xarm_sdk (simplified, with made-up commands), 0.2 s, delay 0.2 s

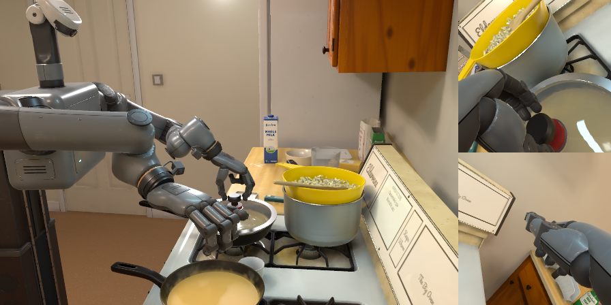R 504 -468 1164, 31 -26 -91, 71 -58 41, 0, tips 66 95 79, 27 81 104, 6 85 110, -16 79 105. L 526 44 1055, 1 0 -100, -100 -7 -1, 44, tips 17 -17 123, 26 -77 125, 6 -77 124, -13 -40 66. Base. Camera 568 -1065 1507, -5 96 -28, 100 4 -3
right.set_servo_cartesian([503.8, -467.6, 1164.4, 155.8, 0.2, 50.6])
right.set_gripper_position(0)
right.move_thumb(66.3, 95.0, 79.1)
right.move_index(27.2, 81.0, 104.3)
right.move_middle(5.6, 84.7, 110.4)
right.move_ring(-15.8, 78.8, 105.0)
left.set_servo_cartesian([526.1, 44.3, 1055.2, -179.5, -0.2, -85.8])
left.set_gripper_position(385)
left.move_thumb(16.8, -16.9, 123.4)
left.move_index(26.3, -77.0, 124.8)
left.move_middle(5.6, -76.8, 124.3)
left.move_ring(-13.1, -40.1, 66.5)
base.move(0.0, 0.0, 0.0)

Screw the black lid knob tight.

right.set_servo_cartesian([503.8, -467.7, 1164.4, 155.8, 0.2, 50.6])
right.move_thumb(66.2, 95.0, 79.1)
right.move_index(27.5, 81.1, 104.4)
right.move_middle(5.6, 84.9, 110.4)
right.move_ring(-16.2, 79.0, 105.0)
left.set_servo_cartesian([526.3, 43.8, 1054.9, -179.8, 0.1, -87.1])
left.set_gripper_position(297)
left.move_thumb(16.9, -21.9, 123.4)
left.move_index(25.3, -72.0, 124.8)
left.move_middle(5.6, -71.8, 124.3)
left.move_ring(-13.1, -40.1, 66.6)
